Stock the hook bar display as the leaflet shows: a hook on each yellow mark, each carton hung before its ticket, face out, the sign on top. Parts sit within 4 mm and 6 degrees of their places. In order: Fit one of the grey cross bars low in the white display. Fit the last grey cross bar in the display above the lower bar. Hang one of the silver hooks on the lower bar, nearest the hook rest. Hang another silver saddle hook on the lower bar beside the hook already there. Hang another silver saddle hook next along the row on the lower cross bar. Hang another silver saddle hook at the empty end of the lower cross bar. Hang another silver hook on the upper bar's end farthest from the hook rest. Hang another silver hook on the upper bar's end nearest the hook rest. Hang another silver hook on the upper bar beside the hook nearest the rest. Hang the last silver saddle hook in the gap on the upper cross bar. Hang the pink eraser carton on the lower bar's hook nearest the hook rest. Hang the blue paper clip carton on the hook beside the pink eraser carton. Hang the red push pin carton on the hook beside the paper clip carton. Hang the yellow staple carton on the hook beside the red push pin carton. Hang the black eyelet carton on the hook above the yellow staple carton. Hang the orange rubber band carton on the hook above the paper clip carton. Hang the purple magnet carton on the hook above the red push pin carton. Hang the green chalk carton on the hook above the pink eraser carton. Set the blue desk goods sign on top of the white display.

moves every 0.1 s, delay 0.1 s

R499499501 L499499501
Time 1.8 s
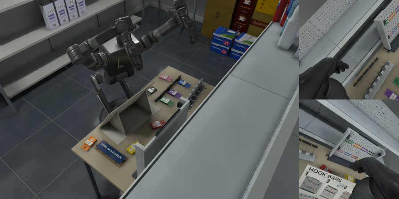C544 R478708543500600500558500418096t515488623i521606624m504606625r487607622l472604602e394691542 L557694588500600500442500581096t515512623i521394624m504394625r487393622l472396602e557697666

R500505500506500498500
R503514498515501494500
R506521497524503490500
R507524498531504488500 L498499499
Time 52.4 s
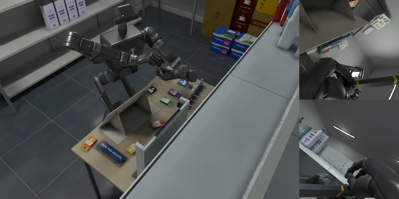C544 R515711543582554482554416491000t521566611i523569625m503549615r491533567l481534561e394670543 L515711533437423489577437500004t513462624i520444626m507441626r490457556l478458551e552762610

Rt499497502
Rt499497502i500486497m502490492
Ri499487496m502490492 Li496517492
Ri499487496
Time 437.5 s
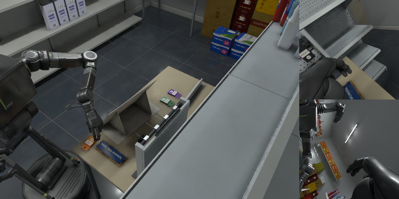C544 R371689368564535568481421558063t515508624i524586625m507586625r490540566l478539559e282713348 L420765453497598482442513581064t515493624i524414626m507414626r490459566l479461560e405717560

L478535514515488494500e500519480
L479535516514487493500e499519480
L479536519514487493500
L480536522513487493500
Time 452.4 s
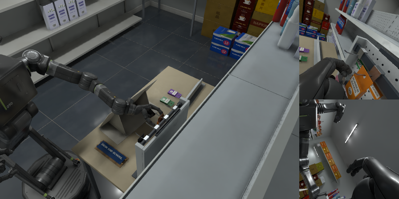C544 R371690367564535568481421558063t515508624i524586625m507586625r490540566l478539559e281712348 L509745466570547447439501421063t515493624i524414626m506415625r490460566l479461560e406729527

L464481529499502509500
L461481533499504513500
L457482535499506516500e494492549
L456482535499507517500e493487548
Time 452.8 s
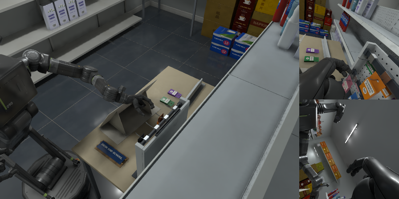C544 R371689368564535568481421558063t515508624i524586625m507586625r490540566l478539559e281712348 L494738477562555444437493423063t515493624i524414626m506415625r490460566l479461560e404730544

L456482536499507517500e491485546
L456482536498508517500e489484543
L455483537498509517500e486483544
L455483536498510516500e483483543
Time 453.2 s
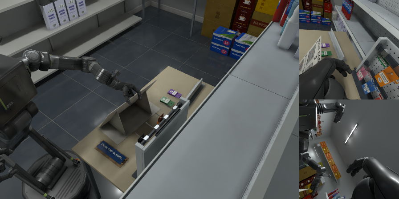C544 R371689368564535568481421558063t515508624i524586625m507586625r490540566l478539559e282713348 L476731491543566438433477429063t515493624i524414626m506415625r490460566l479461560e401725563

L455484535498510515500e481481541
L454484535498510515500
L453484534497509515500
L452484532497510515500
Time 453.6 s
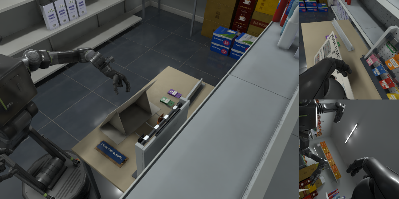C544 R371689368564535568481421558063t515508624i524586625m507586625r490540566l478539559e282713348 L458726504521570432431461439063t515493624i524414626m506415625r490460566l479461560e394718579

L453485529497509514500
L459487524497508511500
L468490518497506509500
L481494511
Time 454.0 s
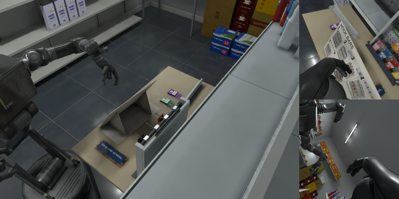C544 R371689368564535568481421558063t515508624i524586625m507586625r490540566l478539559e282713348 L440721514502569428432448448063t515493624i524414626m506415625r490460566l479461560e383709593

hold
L499499501500501501500
hold
hold
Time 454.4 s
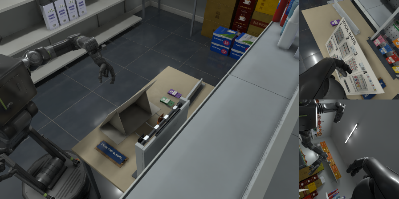C544 R371689368564535568481421558063t515508624i524586625m507586625r490540566l478539559e282713348 L437720516498569427433445450063t515493624i524414626m506415625r490460566l479461560e379705597

B500501500
B501503500
B502508500
B503512499
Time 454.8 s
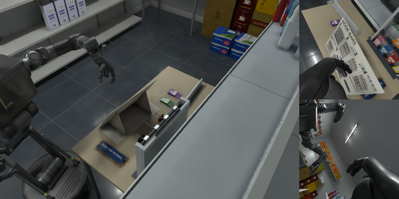C544 R371689368564535568481421558063t515508624i524586625m507586625r490540566l478539559e282713349 L437720516498569428433445450063t515493624i524414626m506415625r490460566l479461560e379705597

B503516499
B504520499
B505525499
B506529499
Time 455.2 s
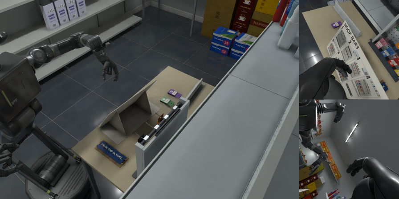C544 R375689375564535568481421558063t515508624i524586625m507586625r490540566l478539559e285713354 L442720523498569428433445450063t515493624i524414626m506415625r490460566l479461560e383705603

B507531499
B508535499
B508538498
B509542498
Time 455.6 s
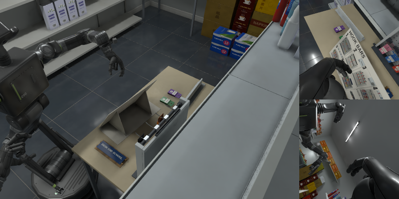C544 R384689386564535568481421558063t515508624i524586625m507586625r490540566l478539559e293713366 L450720534497569428433445450063t515493624i524414626m506415625r490460566l479461560e392705614

B510546498
B511549498
B511551498
B511554498
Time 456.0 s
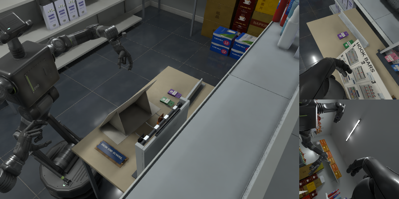C544 R395689403565535568482421559063t515508624i524586625m507586625r490540566l478539559e304713382 L463720550497569428433445451063t515493624i524414626m506415625r490460566l479461560e404705630

B512557498
B513560497
B514561497
B514563497
